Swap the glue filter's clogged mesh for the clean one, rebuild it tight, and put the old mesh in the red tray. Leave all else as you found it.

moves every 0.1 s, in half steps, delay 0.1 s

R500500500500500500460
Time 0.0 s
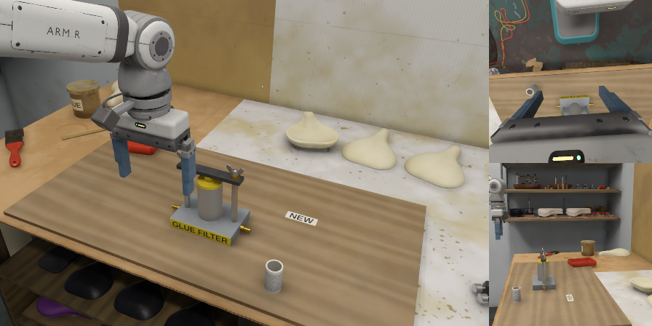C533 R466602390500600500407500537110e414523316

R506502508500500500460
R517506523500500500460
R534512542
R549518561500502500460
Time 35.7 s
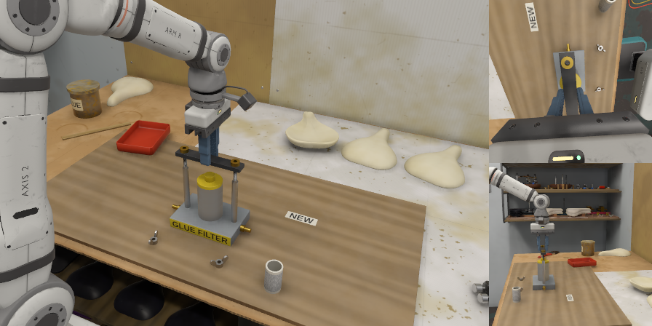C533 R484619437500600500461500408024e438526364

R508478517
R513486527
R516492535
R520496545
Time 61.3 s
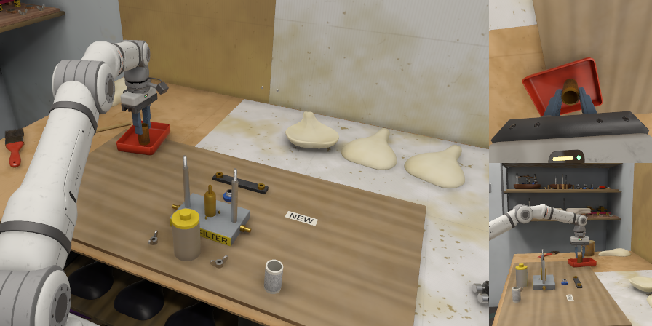C533 R426652526500600500461500408032e427579434

R499510499
R500500500
hold
hold
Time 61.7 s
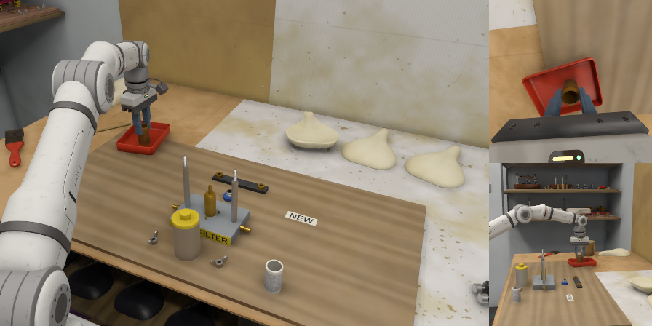C533 R426652526500600500461500408032e427579434

hold
hold
hold
R499500499500500500513
hold
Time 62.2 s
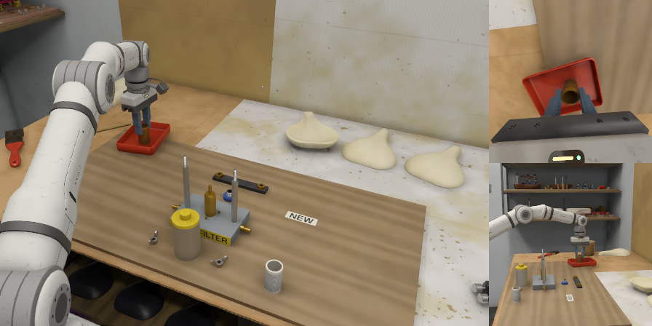C533 R426652526500600500461500408035e427579434

hold
hold
R501494499
R501478499
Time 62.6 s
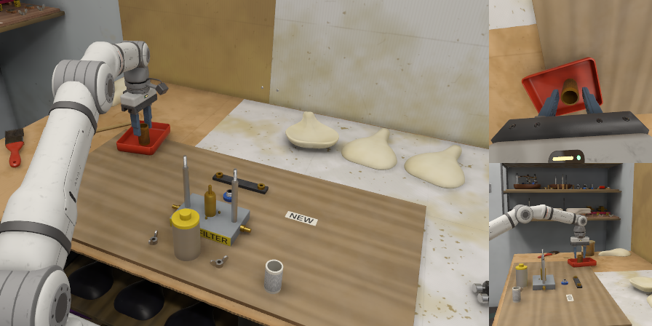C533 R426652526500600500461500408045e427579434

R503458497
R513436487
R531428472
R557448449
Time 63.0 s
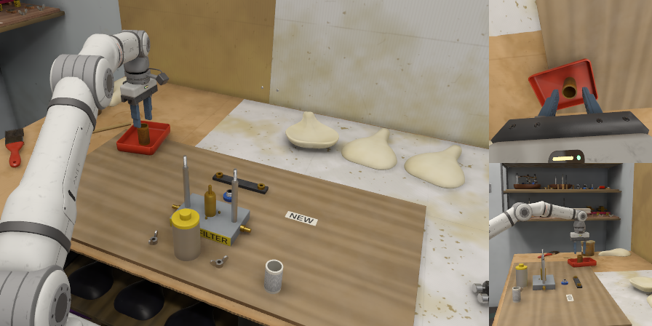C533 R429641523500600500461500408045e428573431

R576476429
R586494420
R586496420
R585500421
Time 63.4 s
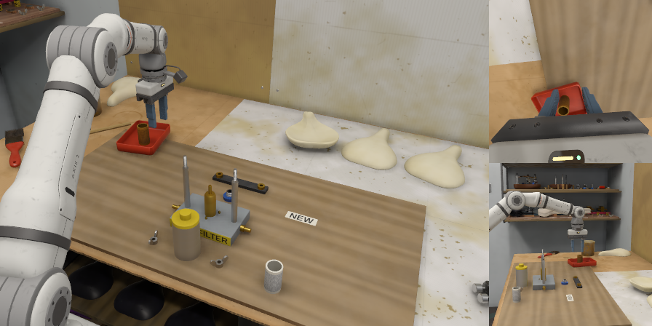C533 R445638509500600500461500408045e435557419

R586500420
R586500420
R586500420
R586500420
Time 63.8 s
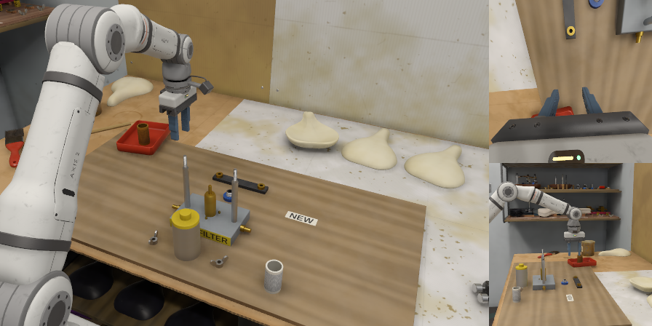C533 R463638492499600500461500408045e442547407

R586498420
R585498421
R585500421
R586500420
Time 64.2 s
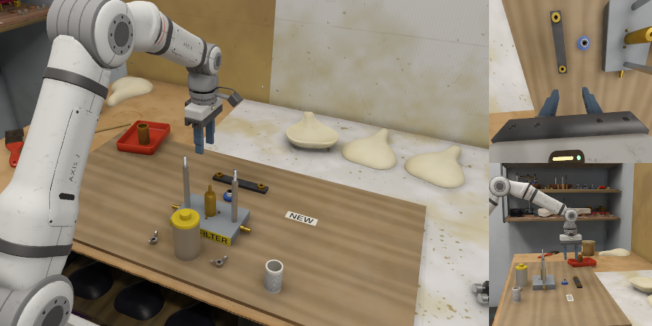C533 R479638478499600500461500408045e447543400

R586500420
R586500420
R585500418
R581498414
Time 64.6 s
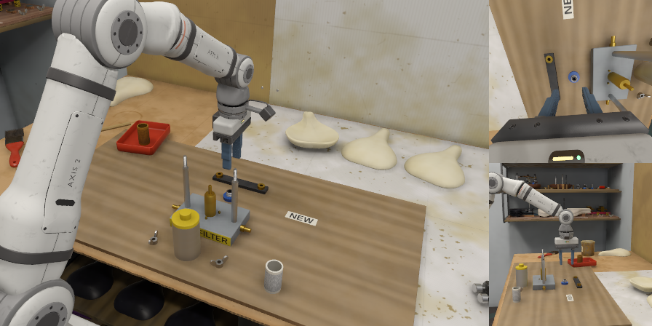C533 R499638460499600500461500408045e455539389

R572498408
R558500400
R545500395499500499507
R530500388
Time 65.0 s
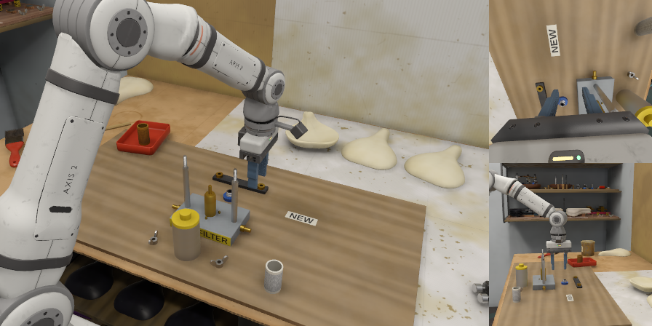C533 R512638440499600501461500408045e458535379

R519498385
R513498383
R510500383
R509502384
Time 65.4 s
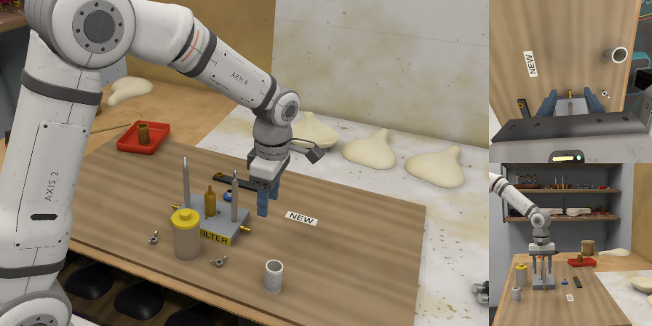C533 R516638416500600501461500408052e454530366

R507504385
R509514393
R507526405
R506534438
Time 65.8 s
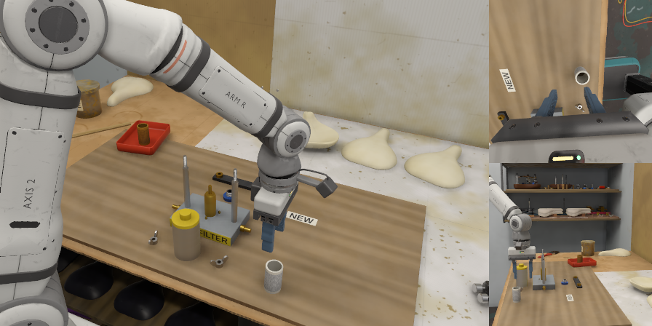C533 R517640396500600501461501408052e451528359

R501534470
R501522493
R501508499
hold
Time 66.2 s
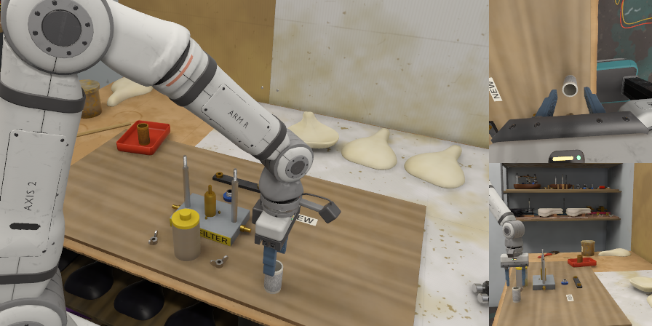C533 R518646390500600500461500408052e453528358

hold
R500514503
R501530501
R500538500
R500534500
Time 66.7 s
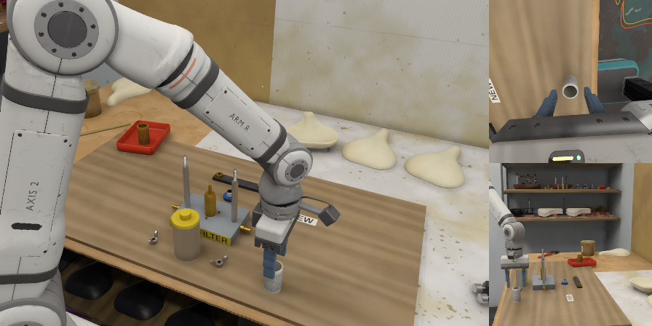C533 R518649391500600500461500408052e457529359

R500520500
hold
hold
R500498500500500500471
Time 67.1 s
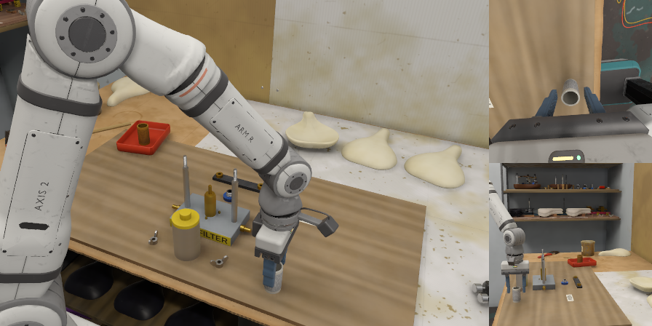C533 R518653390500600500461500408052e458530360

hold
hold
hold
hold
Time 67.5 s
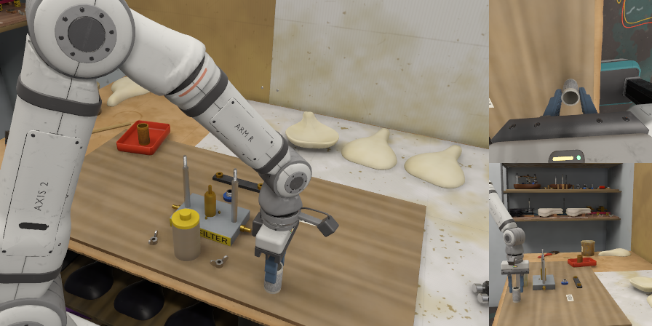C533 R518653390500600500461500408032e458530360

hold
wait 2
R500482500
R499462501
R496434501
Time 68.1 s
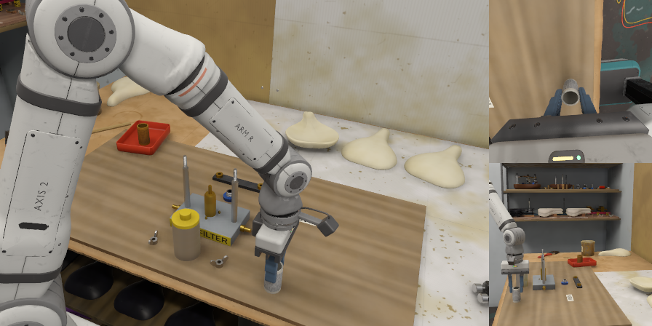C533 R518652391500600500461500408032e458530360

R492418506
R473412518
R453420535
R433438549
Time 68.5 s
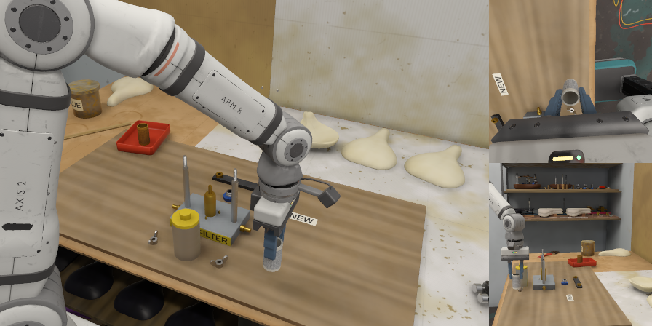C533 R516637392500600500461500408032e448526356

R424456559
R419468566
R422472572
R431472581
